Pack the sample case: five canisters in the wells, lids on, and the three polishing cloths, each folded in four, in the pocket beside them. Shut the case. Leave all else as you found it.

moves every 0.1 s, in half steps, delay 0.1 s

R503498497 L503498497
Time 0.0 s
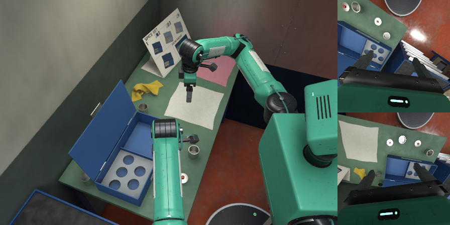C551 R521709449499600500498500400110e583694506 L498710360500600500498500400110e509667268

E490502
E465508
E432515
E404521
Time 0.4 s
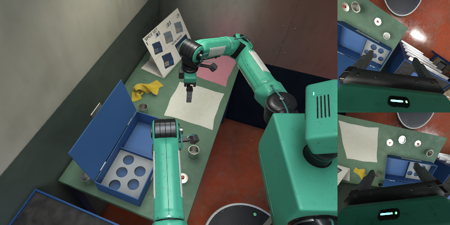C551 R521709449499600500498500400110e583694506 L498710360500600500498500400110e509667268

E392523
E402521
E430515
hold
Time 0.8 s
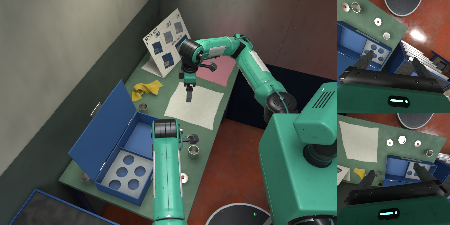C551 R521709449499600500498500400110e583694506 L498710360500600500498500400110e509667269

hold
hold
hold
hold
hold
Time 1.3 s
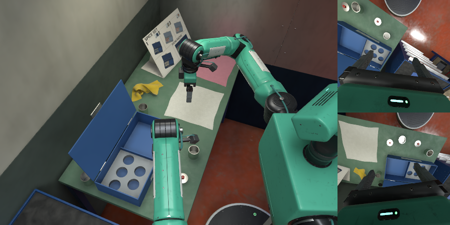C551 R521709449499600500498500400110e583694506 L498710360500600500498500400110e509667269

hold
E508499
E529497
E559494
E591491
E619488
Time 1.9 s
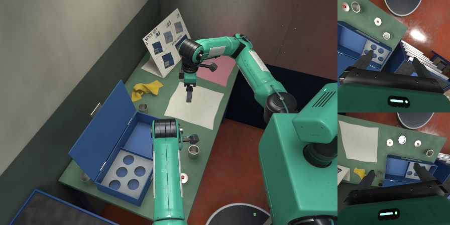C551 R521709449499600500498500400110e583694506 L498710360500600500498500400110e509667268

E640486
E650485
E649485
E638486
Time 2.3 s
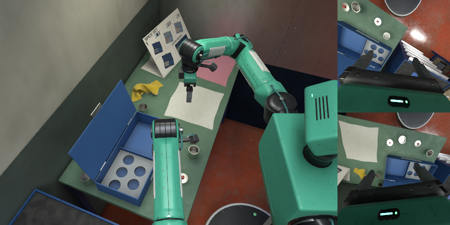C551 R521709449499600500498500400110e583694506 L498710360500600500498500400110e509667268

E617489
E588491
E554495
hold
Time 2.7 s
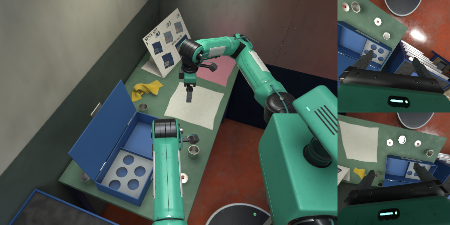C551 R521709449499600500498500400110e583694506 L498710360500600500498500400110e509667268

hold
hold
hold
hold
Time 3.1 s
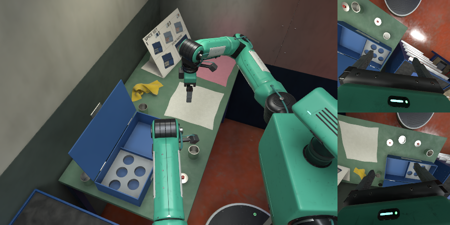C551 R521709449499600500498500400110e583694506 L498710360500600500498500400110e509667269

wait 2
B500496498
B499488493
B499478488
B499468482
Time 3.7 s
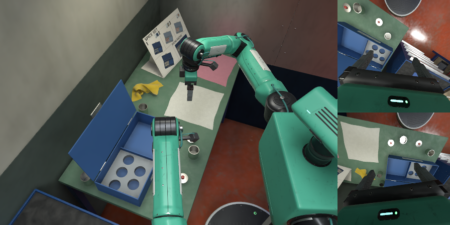C551 R522708452499600500497500400110e585694509 L498710364500600501497501400110e508667272

B498460477
B497453473
B496447470
B496443468
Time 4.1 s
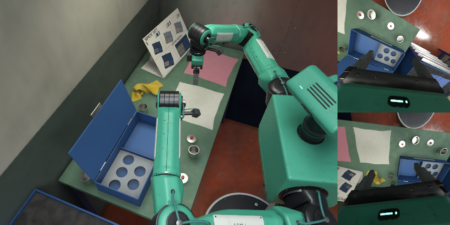C551 R532709479499600500490500401110e597694528 L502711393500600500489500401110e505667296

B496440466
L503498499 B496438465
B496438464
B496439465
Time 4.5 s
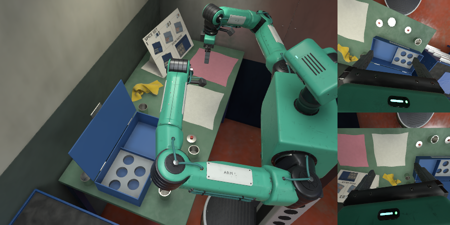C551 R549709514499600500479500402110e618694555 L510710432500600500479500402110e503667335

B496440466
B496444469
B497450471
B497459476
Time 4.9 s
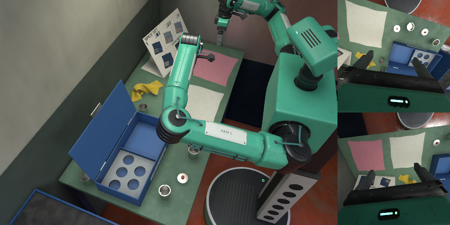C551 R569709546499600500470499405110e642694580 L522710468500600500469500405110e505667372

B498466481
B499474485
B500484490
B500493495
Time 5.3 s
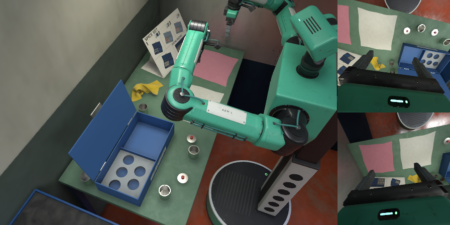C551 R581709562499600500464499407110e657694594 L530710486500600500464500407110e508667394

hold
hold
hold
hold
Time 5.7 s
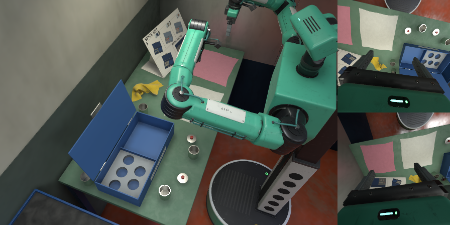C551 R582709562499600500464500407110e659694596 L530710487500600500464500407110e509667397

hold
hold
hold
hold
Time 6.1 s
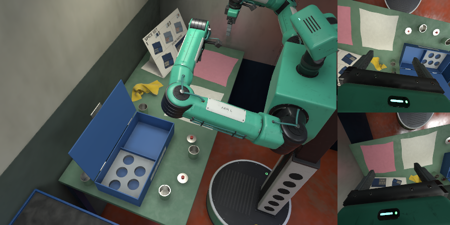C551 R582709563499600500464500407110e660694596 L531710488500600500464500407110e509667398

E493501
E471507
E439514
E407522
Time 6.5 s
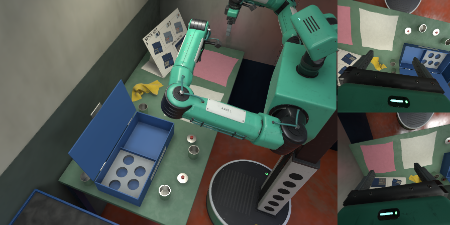C551 R582709563499600500464500407110e660694596 L530710488500600500464500407110e509667398

R502498498 E385528
E380529
E393526
E422519
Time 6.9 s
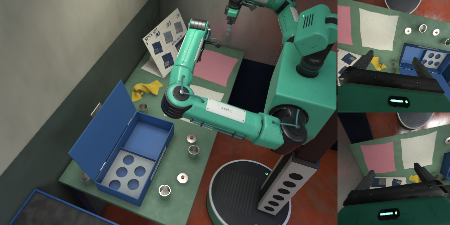C551 R582709563499600500464500407110e660694595 L530710488500600500464500407110e509667398

hold
hold
hold
hold
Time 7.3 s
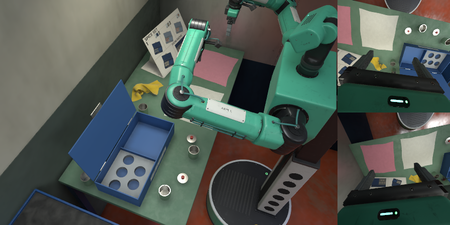C551 R582709563499600500464500407110e660694595 L530710488500600500464500407110e509667398

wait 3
L503502495500496500475
L503508490500492500500
L503514485500486500500
L504520479500480500500
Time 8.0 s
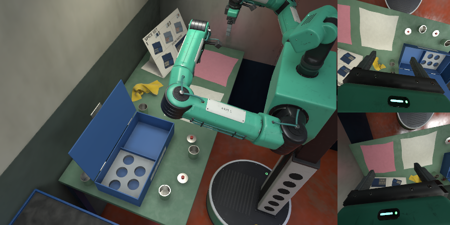C551 R582709563499600500464500407110e660694595 L531711487500600500466500406096e509667397

L506526475500474500500
L506532472500470500500
L508534471500470500500
L506532469500470500500
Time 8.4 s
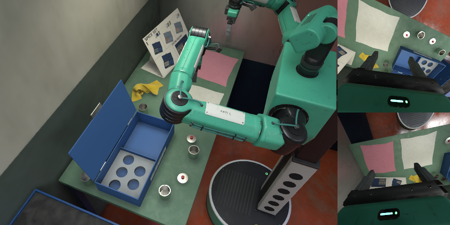C551 R582709563499600500464500407110e660694596 L531717483500600500485500401085e507669393

L506532469500468500500
L505534471500468500500
L506534472500468500500
L508534471500468500500
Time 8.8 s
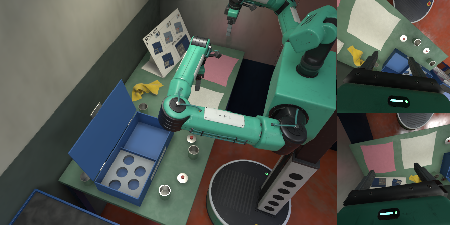C551 R582709563499600500464500407110e660694595 L532724477500600500506500400085e506672388

L506532469500468500500
L506532469500468500500
L506534469500470500500e498506478
L508534471500470500500e497510477
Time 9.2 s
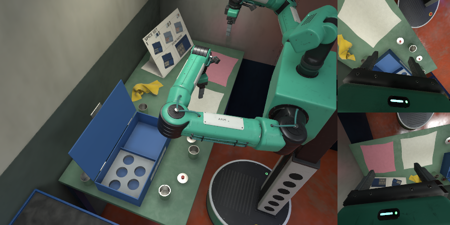C551 R582709563499600500464500407110e660694595 L533733471500600500533500406085e505675383

L506534472500468500500e497516480
L506534472500468500500
L505534471501468502500
L506532469500468500500
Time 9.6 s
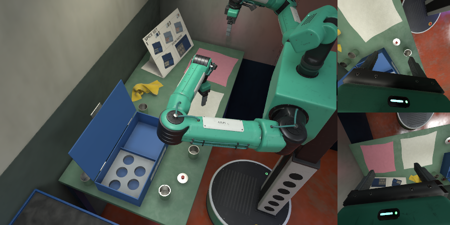C551 R582709563499600500464500407110e660694595 L535741465500600500555500416085e505677378

L506534469500468500500
L506534469500468500500
L506534472500468500500
L508534471500468500500
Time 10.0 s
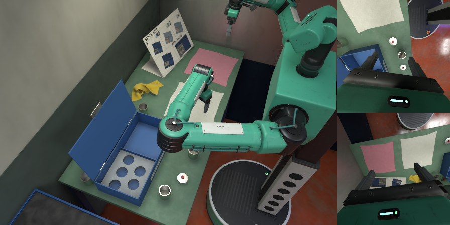C551 R582709563499600500464500407110e660694595 L535749459500600500573500432085e504681373

L506534469500470500500
L505532471500470500500
L506528475500474500500e502512486
L504524479500478500500
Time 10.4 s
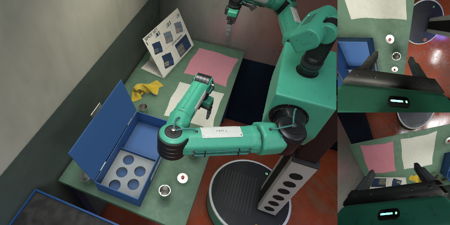C551 R582709563499600500464500407110e660694595 L537756454500600500587500451085e504686368

L505516483500484500500
L504510489500490500500
hold
L502500496500498500500
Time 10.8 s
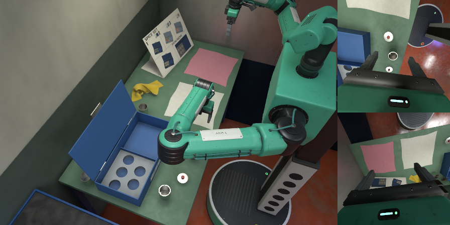C551 R582709563499600500464500407110e660695596 L537761451500600500593500463085e505687366

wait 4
L502498496
hold
L502498496
hold
hold
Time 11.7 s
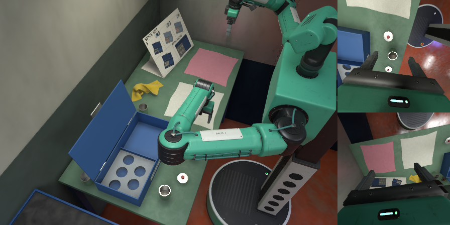C551 R582709563499600500464500407110e660695596 L537761450500600500593500464085e505687366

L499504493
L499514486
L496528475
L494540467
L491554456
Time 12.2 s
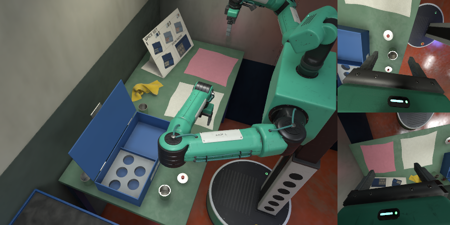C551 R582709563499600500464500407110e660695596 L537764448500600500593500464085e505689363

L487562451
L488564449e511528453
L489564450e512526457
L491562459e511526469
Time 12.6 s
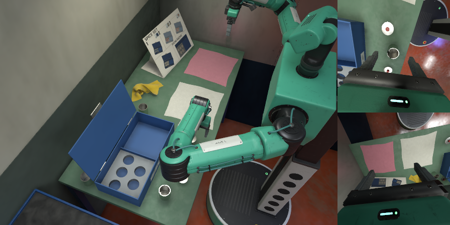C551 R582709563499600500464500407110e660694595 L534777438500600500593500464085e507696353

L493562465
L496558475
L499554486
L499552493
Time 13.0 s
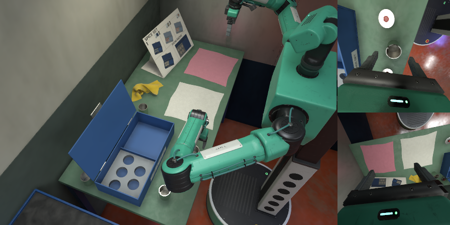C551 R582709563499600500464500407110e660694595 L532789431500600500593500464085e509702348

L502548496
L500542497
L502534499
L502526499
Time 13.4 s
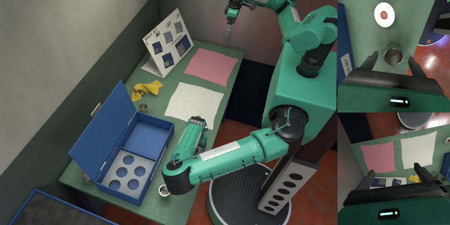C551 R582709563499600500464500407110e660694595 L532802430500600499593500464085e510709349

L502516499
hold
hold
hold
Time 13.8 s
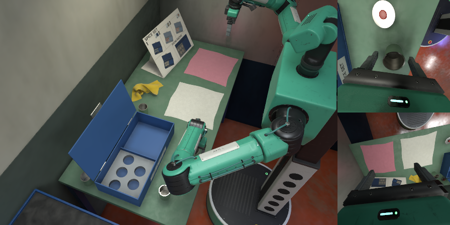C551 R582709563499600500464500407110e660694595 L532806430500600500593500464085e510711350

L500498497501500502493
hold
L503500498500500500500
L503500498500500500493
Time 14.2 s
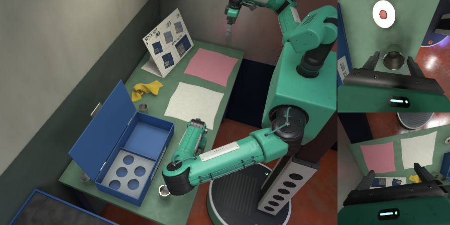C551 R582709563499600500464500407110e660694595 L532806430500600500593500464078e510711349

hold
L500498497500500500493
hold
L500498497500500500493
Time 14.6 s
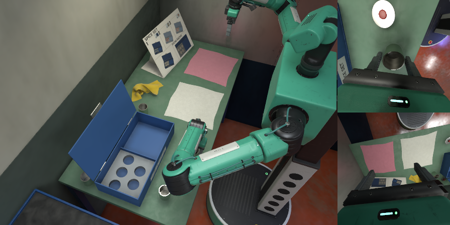C551 R582709563499600500464500407110e660694595 L532806430500600500593500464064e510711349

hold
L502500499500500500493
hold
hold
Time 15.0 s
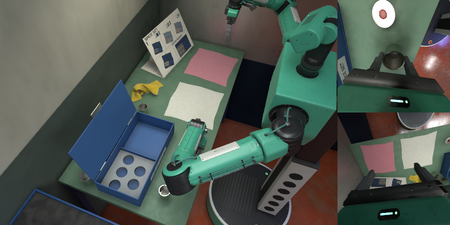C551 R582709563499600500464500407110e660694595 L532806430500600500593500464055e510711349

hold
L502500499500500500493
L502500499500500500504
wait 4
L500490497
L500476497e497482500
L500458497e497472492
L496442495e499466486
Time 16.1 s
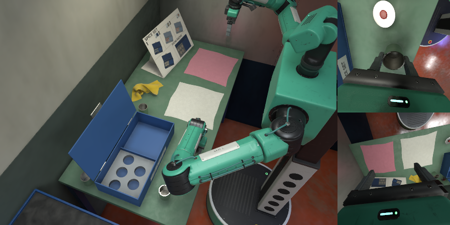C551 R582709563499600500464500407110e660694595 L532803430500600500593500464055e510710349

L487432490e501456479
L476426483
L462432474
L451440467
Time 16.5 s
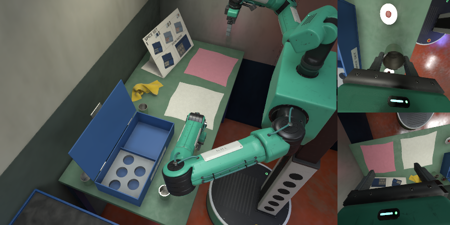C551 R582709563499600500464500407110e660694595 L529789428500600500593500464055e510701344

L443444463
L439446461
L435454462
L433466464
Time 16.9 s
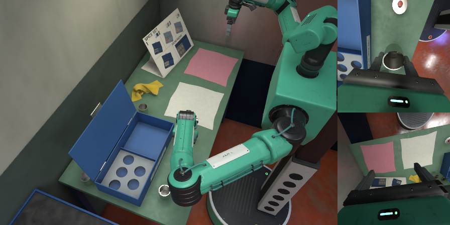C551 R582709563499600500464500407110e660694595 L518778422500600500593500463055e515693333

L427478466
L423486467e509488488
L418494467
L418498467
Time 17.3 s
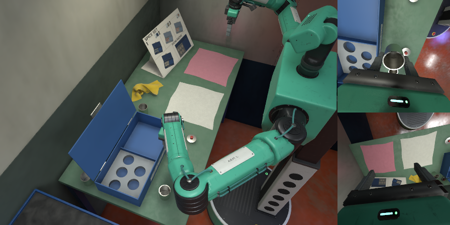C551 R582709563499600500464500407110e660694595 L503772414500600500593500463055e519690327

L418498467
L417498469
L417498469
L417500469
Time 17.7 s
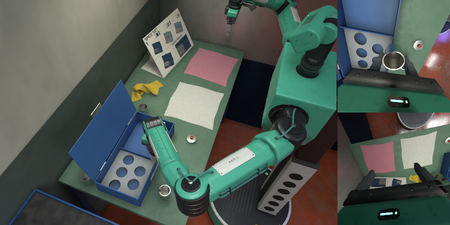C551 R582709563499600500464500407110e660694595 L482771407500600500593500463055e519690326

L417498469
L418498467e486500524
L418498467e484496528
L418496470e482502532
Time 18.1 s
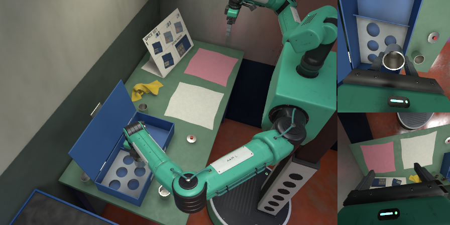C551 R582709563499600500464500407110e660694595 L463772400501600500593499463055e517691329

L418498467
L422500469
L433508474
L448516480
